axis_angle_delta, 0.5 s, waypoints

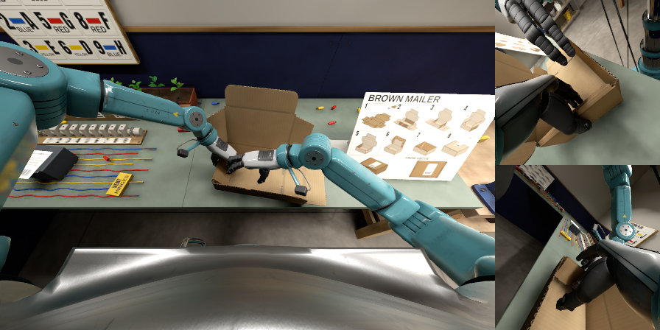R 347 7 113, 6 34 -94, 20 92 34, 88, tips 15 -5 124, 22 98 126, 4 99 125. L 422 84 42, 2 13 -99, 16 98 13, 37, tips 15 -20 125, 22 -70 125, 5 -73 126. Base. Head 0 57. Camera 94 -1 565, 54 0 -84, 0 -100 0

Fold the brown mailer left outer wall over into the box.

right position: 2.0 4.4 -3.0; rotation: 0.27 -0.29 0.92 5.8; gripper: 8.9; thumb: 0.0 0.0 0.0; middle: 0.0 0.0 0.0
left position: 0.2 0.4 -0.6; rotation: 0.96 -0.18 0.22 0.8; gripper: 2.2; thumb: 0.1 -0.8 -0.2; index: -0.1 0.4 -0.1; middle: 0.0 0.4 0.0
base: 0.0 0.0 0.0
